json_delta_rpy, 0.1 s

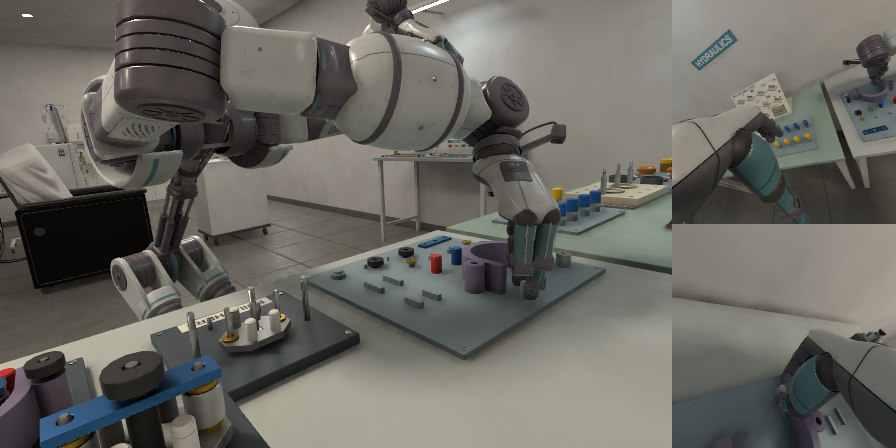R 862 -121 27, 1 0 -100, 43 -90 0, 9, tips 21 37 153, 23 78 155, 8 54 93. L 539 380 347, 0 0 -100, -100 0 0, 119, tips 22 14 152, 30 -130 154, 6 -130 154. Camera 941 -677 241, -55 80 -23, 83 55 -7

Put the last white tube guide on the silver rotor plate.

{"right": {"position": {"x": 0.1, "y": -0.1, "z": 0.0}, "grip": 0.04, "thumb": {"thumb_x": 0.0, "thumb_y": 3.0, "thumb_z": 0.0}, "index": {"index_x": 0.1, "index_y": -3.9, "index_z": 0.0}}, "left": {"position": {"x": 0.1, "y": 0.0, "z": 0.0}}}
